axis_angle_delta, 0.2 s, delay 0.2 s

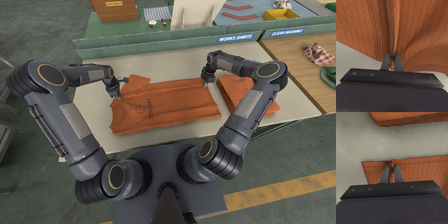R 564 -374 14, 0 0 -100, -100 0 0, 11. L 556 226 14, 0 0 -100, -100 1 0, 11. Base. Camera 37 -12 672, 47 -8 -88, -18 -98 0

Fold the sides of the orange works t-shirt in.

right position: -0.5 -0.1 -0.3; rotation: 0.19 0.98 0.03 0.7; gripper: 0.7
left position: -0.5 0.0 -0.4; rotation: 0.72 0.69 -0.11 0.3; gripper: 0.6
